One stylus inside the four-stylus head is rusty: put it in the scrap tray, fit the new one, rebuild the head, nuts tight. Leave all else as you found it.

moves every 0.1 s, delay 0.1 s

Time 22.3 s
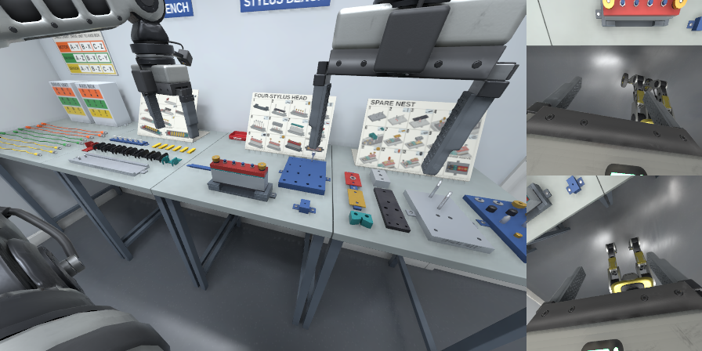C533 R526524295500600500586500448110e575483243 L446535347500600500586500448110e399496295 E531533

hold
R500497500 L500497500
R500491500e500491500 L500491500e500491500
R500482500e500482500 L500482500e500482500
R500477500e500478500 L500477500e500477500
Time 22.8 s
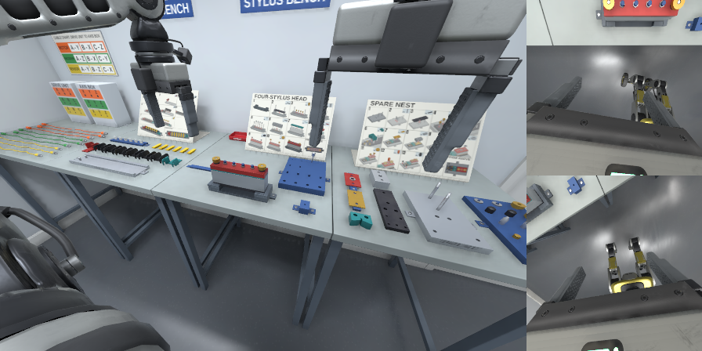C533 R526523295500600500586500449110e575484243 L446535347500600500586500448110e399497294 E531533

R500475500e499478500 L500475500e501477500
R500476500e499478500 L500476500e501478500
R500481500e500479500 L500481500e500480500
R500488500e502483500 L500489500e498485501
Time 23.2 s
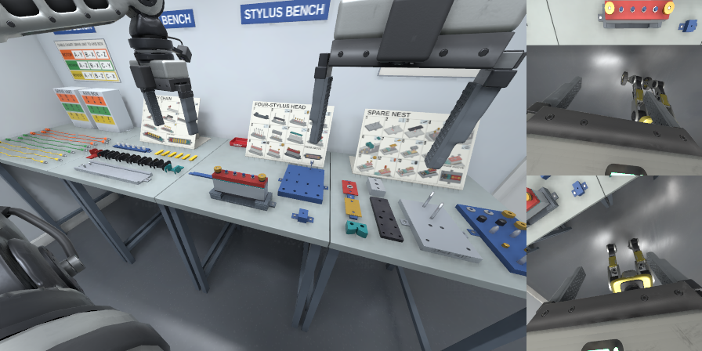C533 R526522295500600500586500448110e575484243 L446533347500600500586500448110e399497294 E531533

R500496500
L500500500
hold
hold
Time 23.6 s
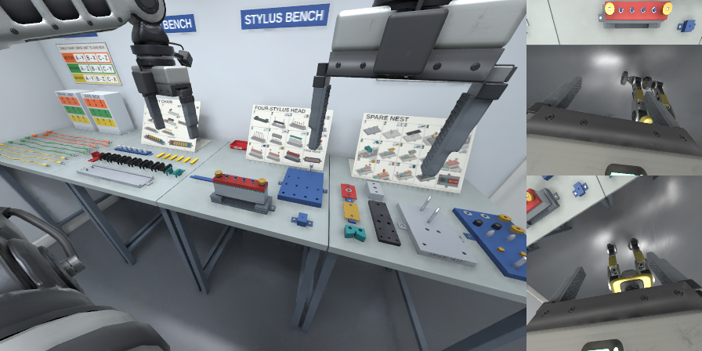C533 R526524295500600500586500448110e575483243 L446535347500600500586500448110e399496295 E531533

hold
B500500502
B500500508
B500500516
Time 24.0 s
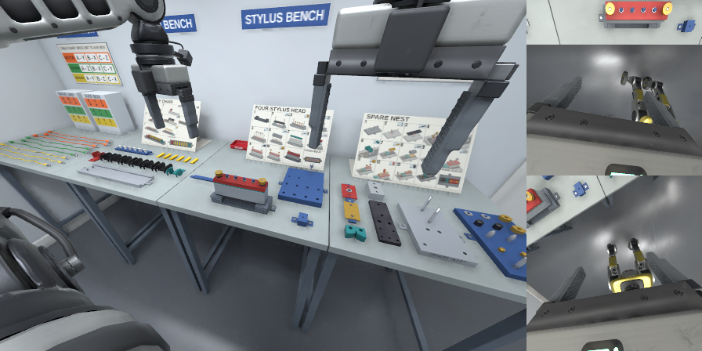C533 R526524295500600500586500448110e575483243 L446535347500600500586500448110e399496295 E531533

B500500526
L499500500 B500500535
B500500543
R499500500 L499500500 B500500551
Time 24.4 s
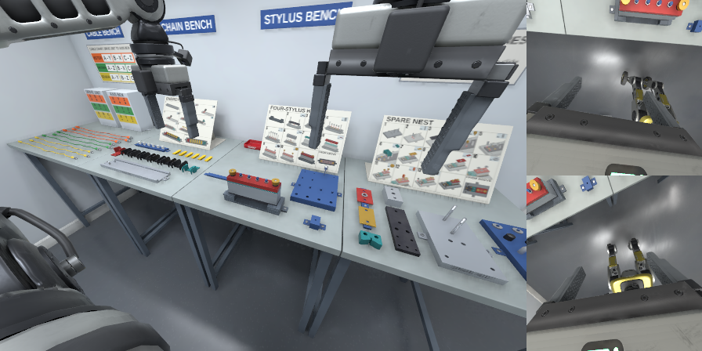C533 R526524295500600500586500448110e576483242 L446535347500600500586500448110e400496296 E531533

B500500558
L499500500 B500500564
B500500569
B500500574
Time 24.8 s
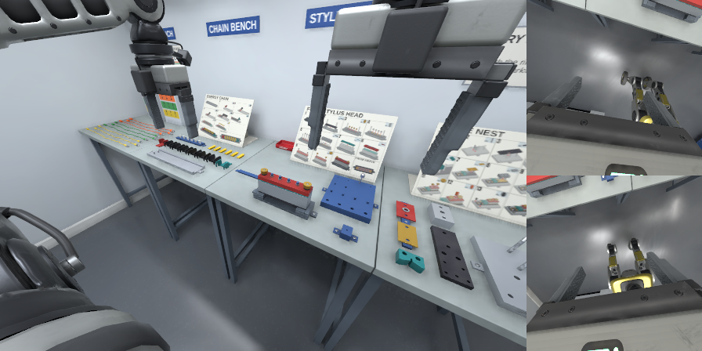C533 R526524295500600500586500448110e576483241 L446535347500600500586500448110e400497297 E531533

L499500499 B500500577
B500500579
B500500580
B500500581
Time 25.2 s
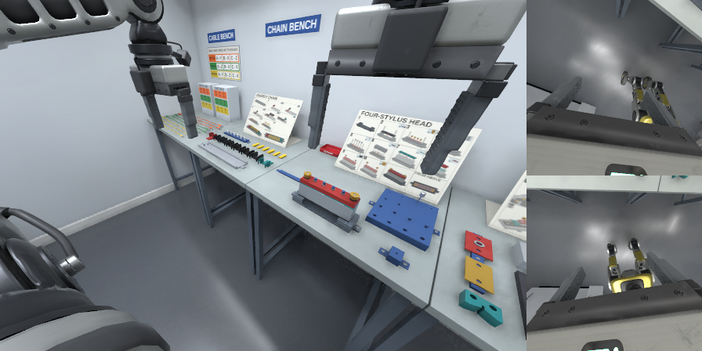C533 R526524295500600500586500448110e576483241 L445535346500600500586500448110e401497297 E531533

B500500580
B500500577
B500500573
R500500500 B500500569
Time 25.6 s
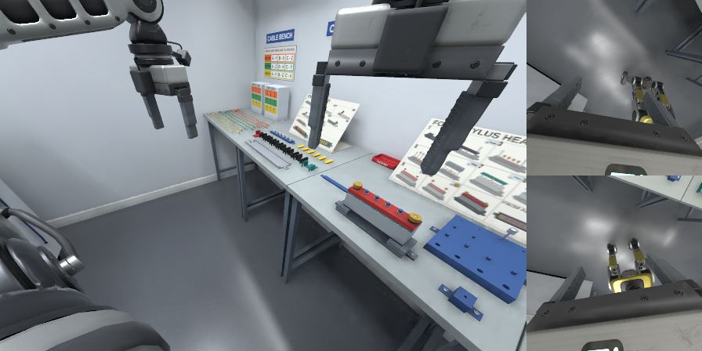C533 R526524295500600500586500448110e576483241 L445535346500600500586500448110e400497297 E531533

B500500565
B500500559
L501499500 B500500552
B500500544
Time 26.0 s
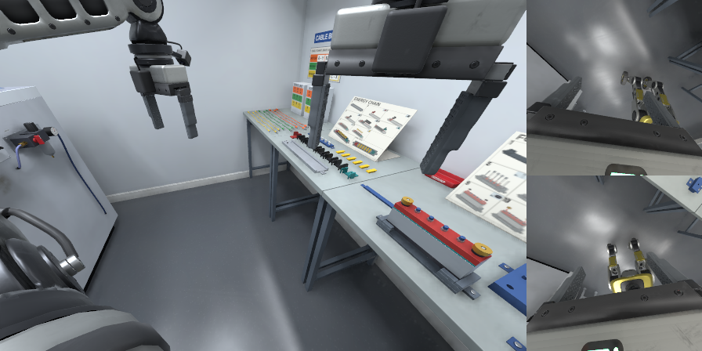C533 R526524295500600500586500448110e576483242 L445535346500600500586500448110e400497296 E531533

R501500500 L501500500 B500500535
B500500526
L501500501 B500500518
R501500500 L502500501 B500500509
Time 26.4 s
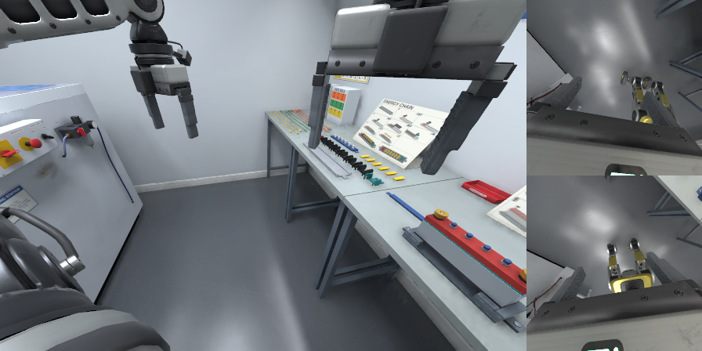C533 R526524295500600500586500448110e575483243 L446535346500600500586500448110e399497295 E531533

B503500501
B511500496
B522500494
B532500491
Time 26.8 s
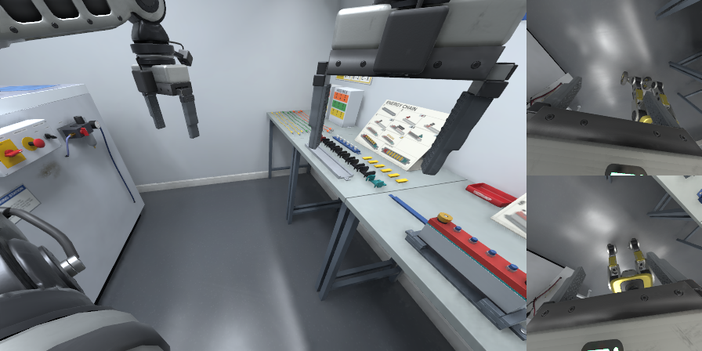C533 R526524295500600500586500448110e575483243 L446535347500600500586500448110e398496294 E531533

B540500489
B548499487
L500500500 B555499485
B560499483
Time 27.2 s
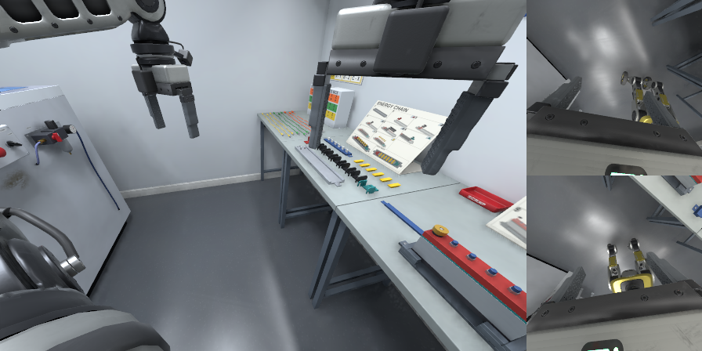C533 R526524295500600500586500448110e574483242 L446535347500600500586500448110e397496292 E531533

B564499482
B567499481
B567499481
B566499481
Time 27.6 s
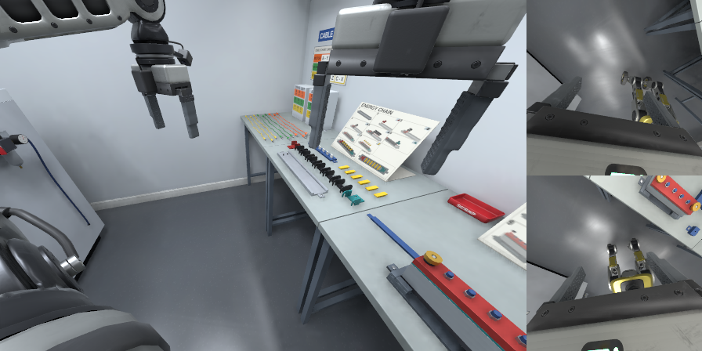C533 R526524295500600500586500448110e573483241 L446535347500600500586500448110e396496291 E531533

R500500499 B564499482
B560499483
B555499485
B548499487
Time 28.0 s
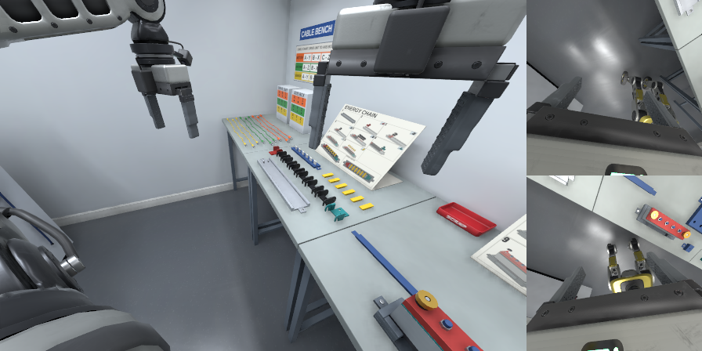C533 R526524295500600500586500448110e574483241 L446535347500600500586500448110e397496291 E531533

B540499489
B531500491
B522500493
B512500496
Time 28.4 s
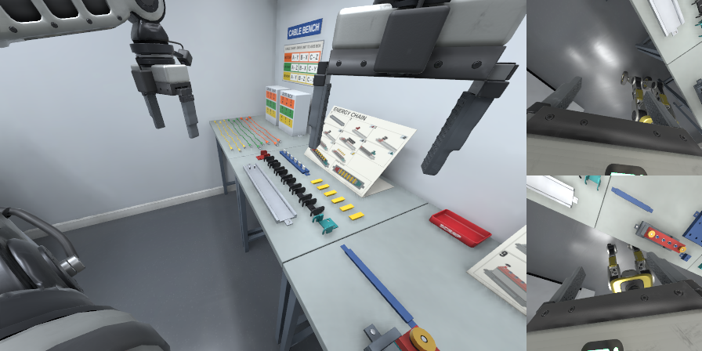C533 R526524295500600500586500448110e575483242 L446535347500600500586500448110e398496293 E531533

B504500497
B500500491
B499500479
R501500500 L501500501 B500500466
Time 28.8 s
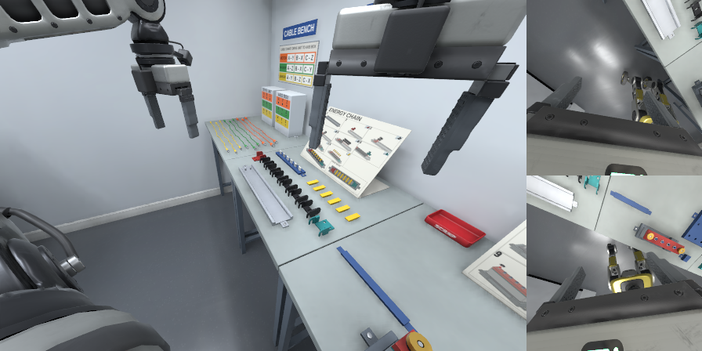C533 R526524295500600500586500448110e576483244 L446535347500600500586500448110e398496294 E531533

L502500501 B501500455
B501500445
R501500500 L501500500 B500500437
B500500431
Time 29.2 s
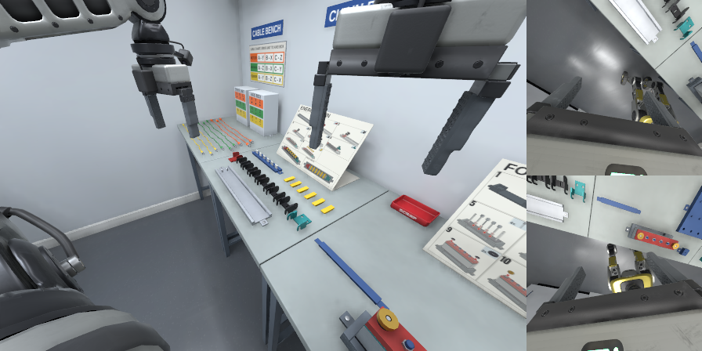C533 R526524294500600500586500448110e575483245 L446535347500600500586500448110e397496292 E531533

L501500500 B500500427
B500500424
B500500424
B500500425
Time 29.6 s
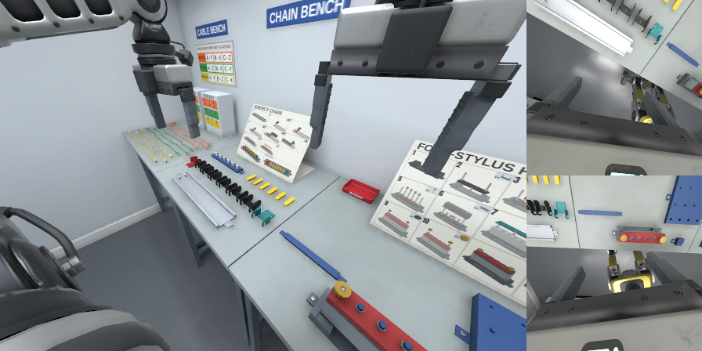C533 R527524294500600500586500448110e575483246 L446535347500600500586500448110e397496292 E531533

B500500429
B500500434
B500500441
B500500450
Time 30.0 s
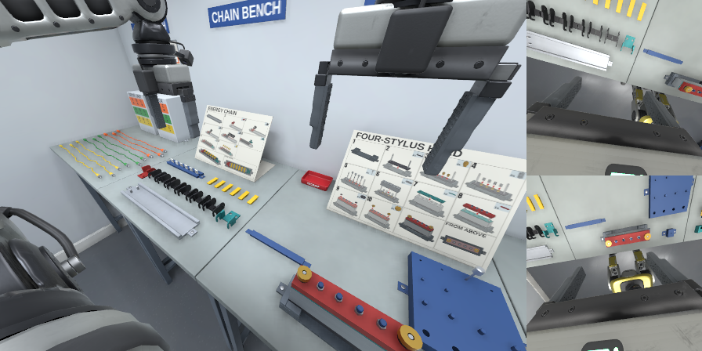C533 R527524294500600500586500448110e575483245 L446535347500600500586500448110e397496293 E531533

L499500500 B500500460
B500500471
R499500500 L499500499 B500500482
L498500499
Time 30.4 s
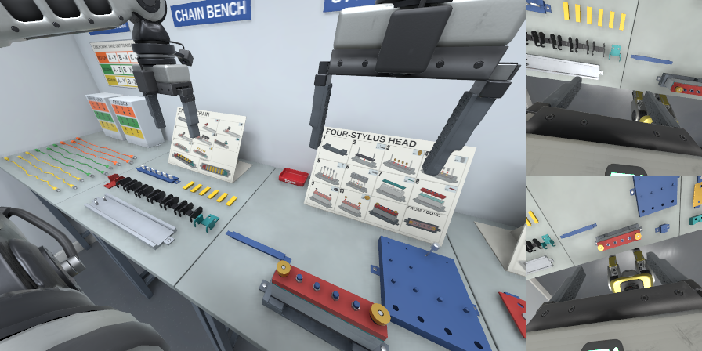C533 R527524294500600500586500448110e575483244 L446535347500600500586500448110e398496294 E531533

hold
hold
hold
R500500500
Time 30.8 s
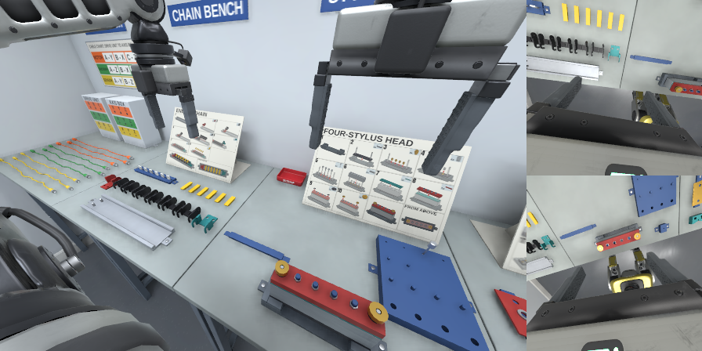C533 R526524294500600500586500448110e576483243 L446535347500600500586500448110e399496295 E531533

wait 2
E496502
E476511
E445526
E415540
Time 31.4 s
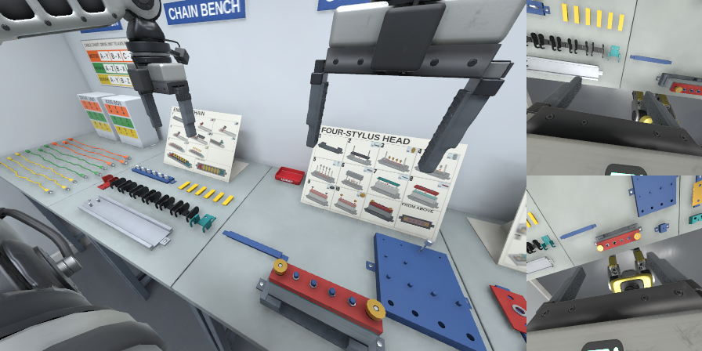C534 R525524295500600500587500451110e575483246 L443535345500600500587500451110e397496292 E529534

E400547
E406544
E432532
hold
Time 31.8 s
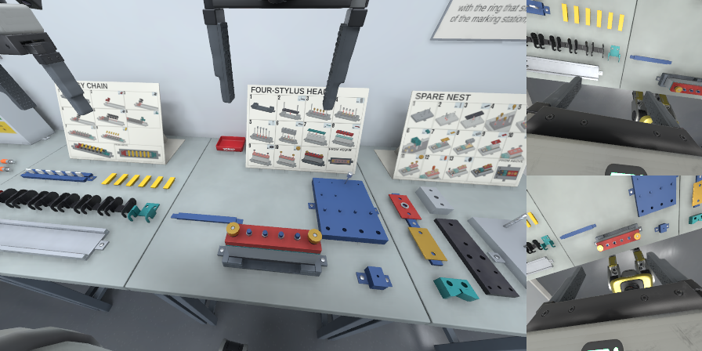C544 R496520303500600500599500487110e562478275 L402531318500600500599500487110e379492252 E508544

hold
hold
hold
hold
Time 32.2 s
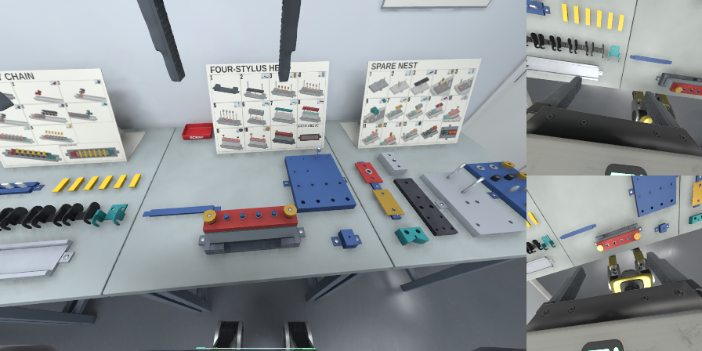C548 R487518303500600500600500500110e555477284 L391529306500600500600500500110e377490237 E500548

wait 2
L499501499
L498506496499503500500
L495514490498507499500
L493522484498511499500e489520489
L495531480497516498500e486528487
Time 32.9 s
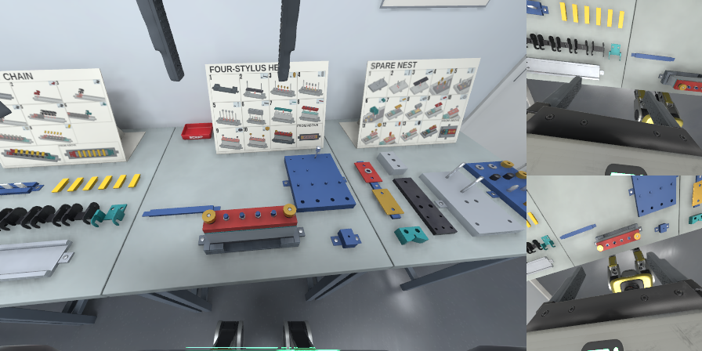C548 R487518303500600500600500500110e555477284 L390532304501600498600499495110e375493236 E500548

L501538479496521498500e485535490
L509542481496526497500e486540495
L518543484497531497500e488544500
L526542487499535497500e491548506
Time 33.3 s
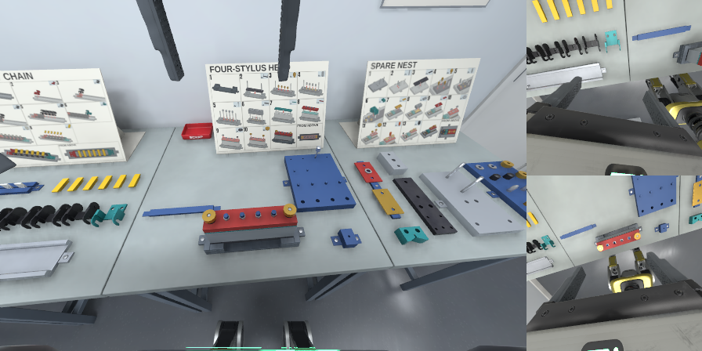C548 R487518303500600500600500500110e555477284 L390548296503600493593495464110e369508232 E500548

L533537491501538497500e493546511
L538530496503538498500e497543517
L538523499504536499500e501537522
L535517499504532500500e503530521
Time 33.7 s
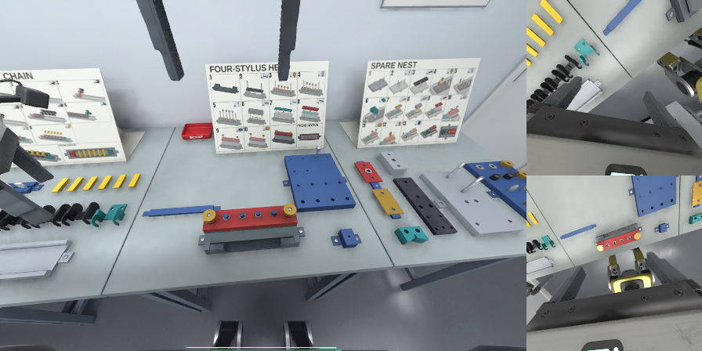C548 R487518303500600500600500500110e555477284 L404564292502600493560493420110e366528236 E500548

L529510500505526501500e505521520
L521506500504519501500e504514515
L512503500502511500500
hold
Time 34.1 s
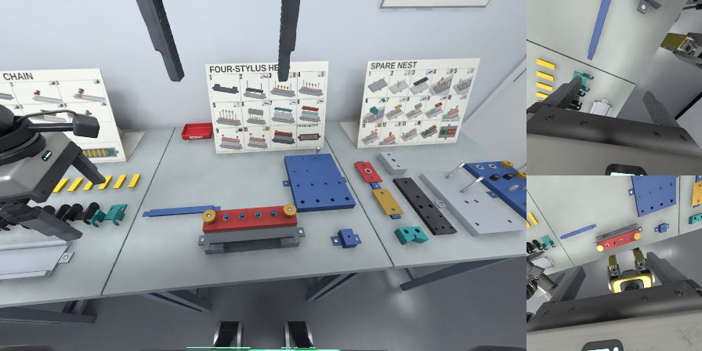C548 R487518303500600500600500500110e555477284 L417569291499600500523500403110e368538245 E500548

hold
R501501500500502500460 L501500500500501500460
R503505500500512500460 L506500501500511500460e502501507
R506510499500524500460 L513499501500523500460e502500511
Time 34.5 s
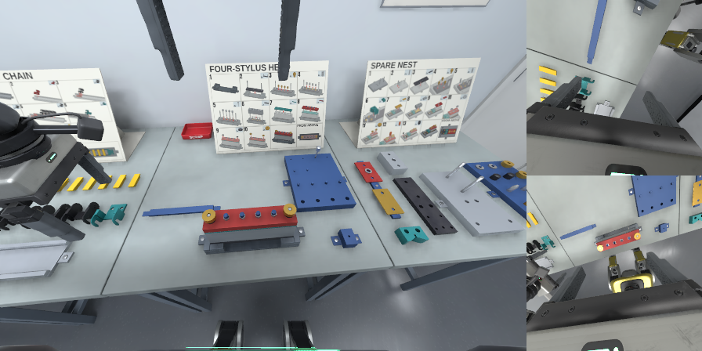C548 R487518303500600500600500499098e555477284 L418569292500600500519500402105e368539246 E500548

R508515498500537500467 L520499501500535499463e505498518
R511519498500547500500 L526499501500544500500e505497523
R512521498500552500500 L528499502500549500500e509494528
R512521498500553500500 L528499502500550500500e508492526
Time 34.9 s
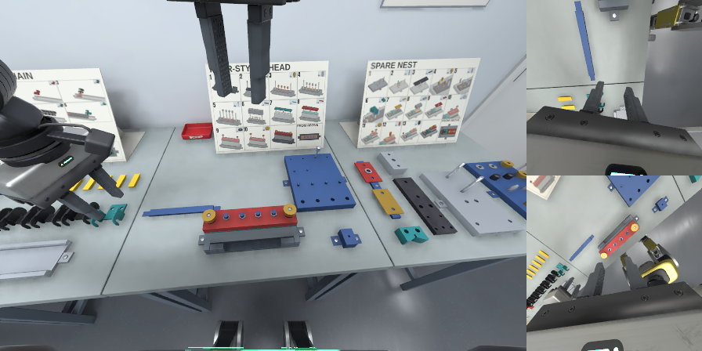C548 R490524302500600500586500449036e559475281 L426569292500600500470500405037e370539254 E500548

R512521498500553500500 L528500501500550499500e511492526
R512521498500553500500 L528499501500551499500e514494528
R512521498500553500500 L529499502500551500500e516492530
R512522498500553500500 L528499502500550500500e516491528
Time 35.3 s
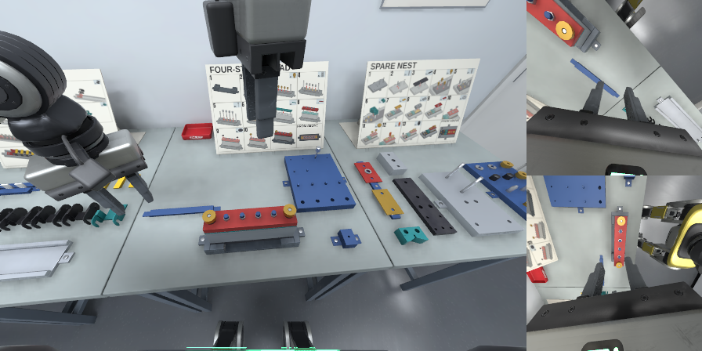C548 R495534301500600500523500403036e562470276 L439569293500600500412500453037e375536266 E500548

R512521498501553500500 L528499502500550499500e517486525
R512521498501553500500e502495493 L528499502500551499500e518491525
R512521498500552500500e506501501 L528499502501551499500e520492525
R512522499500552500500e507504503 L529500502501550500500e522492524
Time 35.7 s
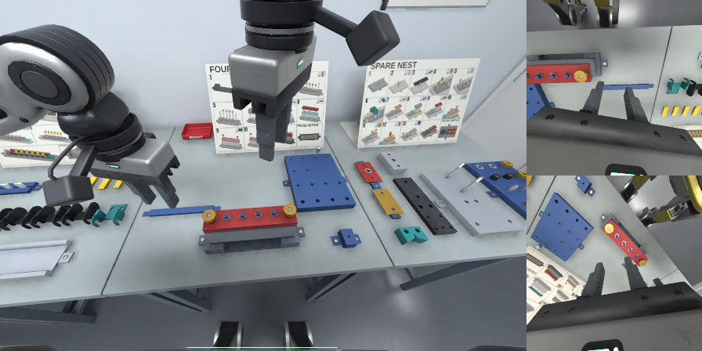C548 R501544301500600500446501416036e563467270 L451568294500600500404500528037e383532278 E500548

R512521498500553500500e508504504 L529503502500547500500e524498524
R512521497500553500500e508505505 L529509501500542500500e525505522
R512521498500553500500e506504504 L523515501500527499500
R512522498500553500500e505504504 L516517501500513499500
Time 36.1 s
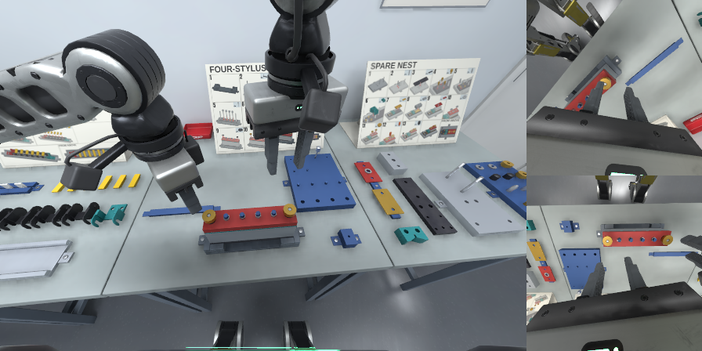C548 R506553300500600500402500480036e566468272 L464570294500600500445500583037e393531288 E500548

R512521498500553500500e506505505 L508511501
R511522498500553500500e506507507
R509525498500550500500e499505507
R505527498500545500500e494505509 L500500500
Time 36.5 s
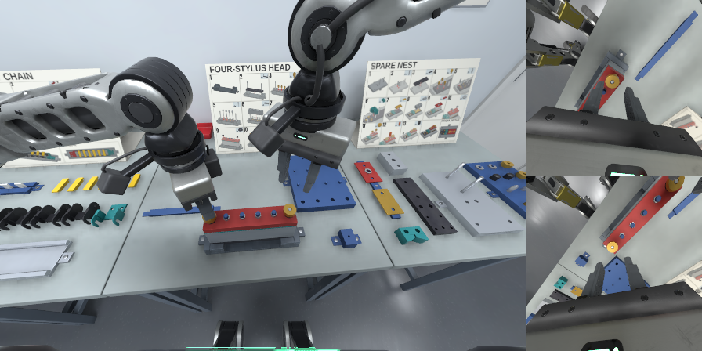C548 R511563299500600500418500557036e568471274 L468575294501600500455501589037e397533291 E500548

R498526498500530499500e487506511
R494523499500515499500e482505511
R495514499500506500500
hold
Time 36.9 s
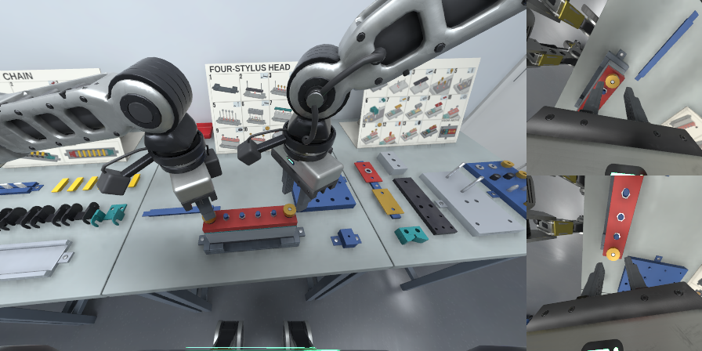C548 R511574298500600500452500588036e563473279 L468575294501600500455501589037e397533291 E500548

R500500500
hold
hold
hold
hold
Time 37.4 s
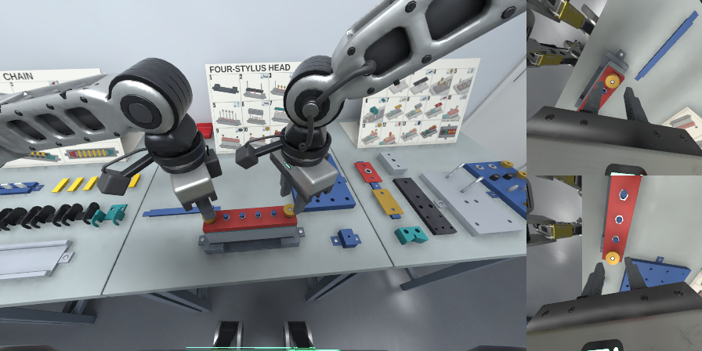C548 R511575298500600500454500589036e562473279 L468575294501600500455501589037e397533291 E500548

hold
R500502500500503500500 L500508498500498501500
R500504499501505500500 L500517496500496501500
R500506498501507500500 L500519497500497500500
R499506499500507500500 L500517499
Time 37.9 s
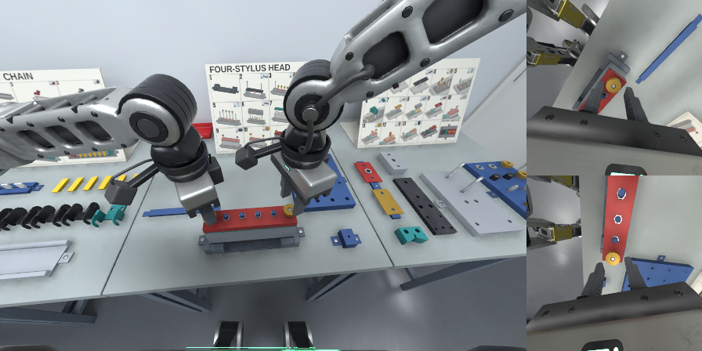C548 R511576298500600500458500591036e561473279 L468580293500600500452500587037e397535291 E500548

R499507499500507500500 L500510500
R500509499500507500500
R500512499
R500514499500502500500
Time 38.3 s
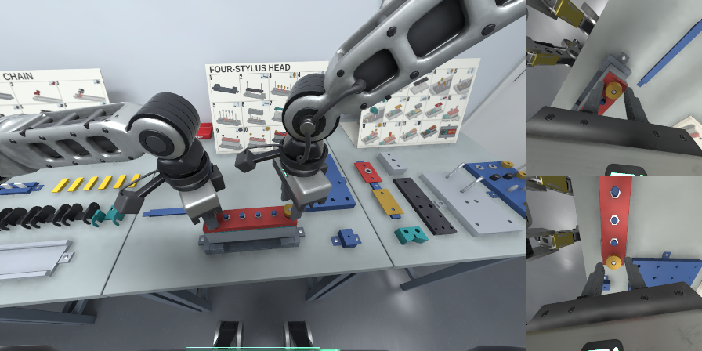C548 R510580297500600500468500595036e558473279 L468583293500600500451500587037e397538290 E500548

R500510500
hold
hold
R500499500500500500463 L500500500500500500463
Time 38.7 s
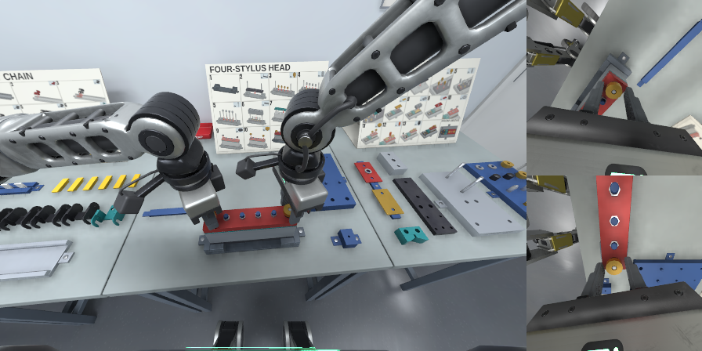C548 R510584297500600500469500595036e555474281 L468583293500600500451500587037e396538290 E500548

hold
hold
hold
R500500500500496500500 L500500500500496500500
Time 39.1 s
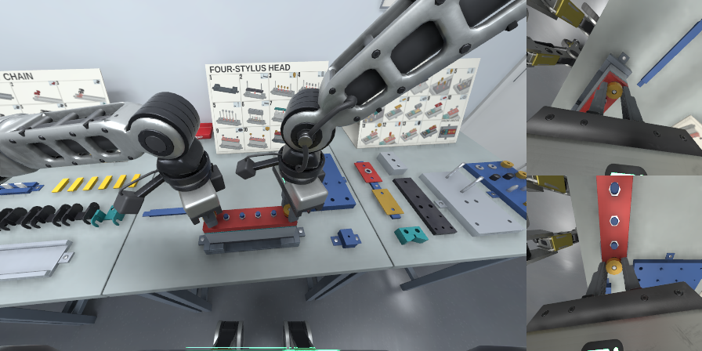C548 R510583297500600500469500595026e555474281 L468583293500600500451500587025e396538290 E500548

R500500500500477500500 L500500500500476500500
R500500500500456500500 L500500500500455500500
R500500500500447500500 L500500500500447500500
R500500500500445500500 L500500500500445500500
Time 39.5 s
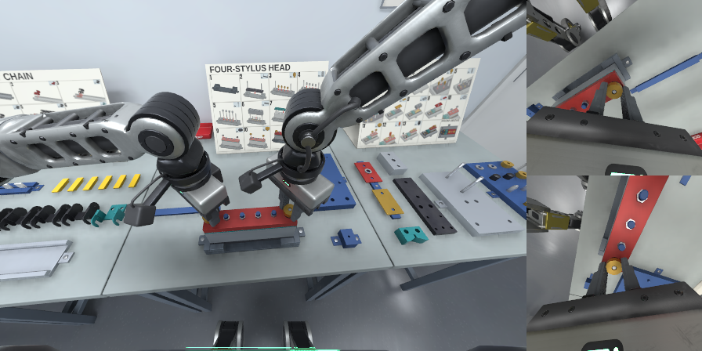C548 R510583297500600500431500572025e558476283 L468583293500600500418500558025e397538290 E500548

R500500500500445500500 L500500500500445500500
R500500500500445500500 L500500500500445500500
R500500500499445500500 L500500500500445500500e499499500
R500500500499445500500 L500500500500444500500
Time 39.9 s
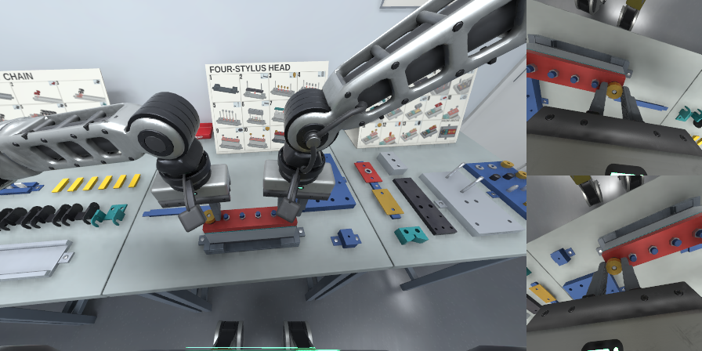C548 R510583297500600501400500497025e566483288 L468583293500600500402500478025e397539290 E500548

R500500500500445500500 L500500500500444500500
R500500500500445500500 L500500500500445500500
R500500501500445500500e507510504 L500500500500445500500
R500500501500445500500 L500500500500445500500
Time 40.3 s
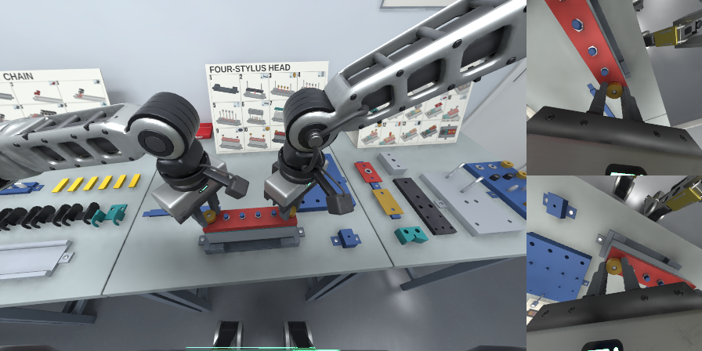C548 R510583297500600500435500424025e572490291 L468583293500600500451500413025e397540290 E500548

R500500501500445500500 L500500500500445500500
R500500501500444500500 L501500500500445500500
R500500501500444500500 L501500500500444500500e501499501
R500500501500445500500e504508503 L500500500500444500500
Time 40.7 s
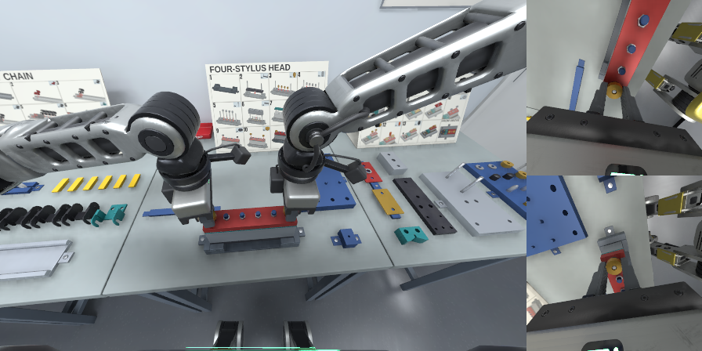C548 R510583297500600500513500401025e575496293 L468583293500600500531500405025e397541290 E500548

R500500501500445500500 L500500501500445500500
R500500501500445500500 L500500501500445500500
R500500501500445500500e503508502 L500500501500445500500
R500500501500445500500 L500500501500445500500
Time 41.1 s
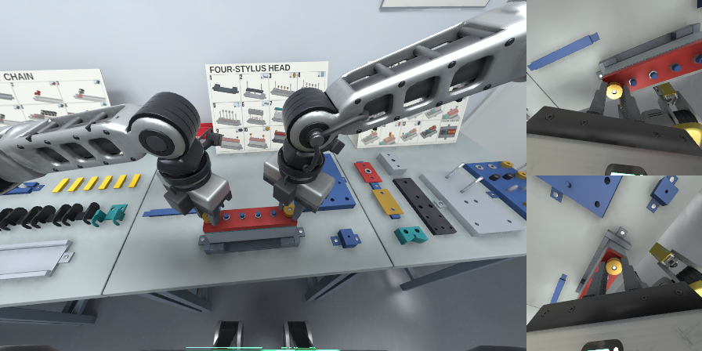C548 R510583297500600500582500443025e577500295 L468583293500600500591500459025e397541290 E500548

R500500501500445500500 L500500501500444500500
R500500501500445500500e503507502 L500500501500444500500
R500500501500444500500 L500500501501445500500e499497500
R500500501500444500500 L500500501501445500500e498488501
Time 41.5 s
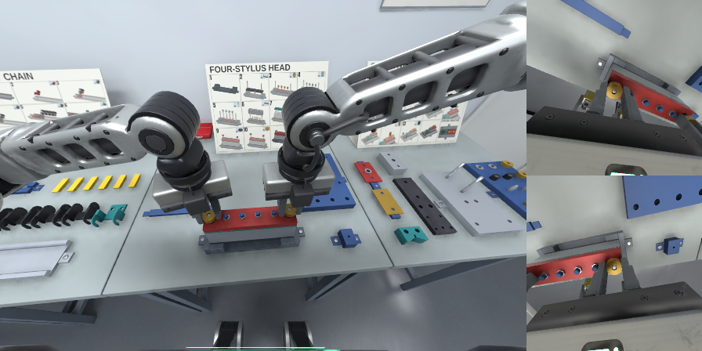C548 R510583297500600500598500522025e578504296 L468583293500600500591500541025e397542290 E500548

R500500501500445500500 L500500501500444500500
R500500501500449500500 L500500501500448500500
R500500501500468500500 L500500501500468500500
L500500500500489500500
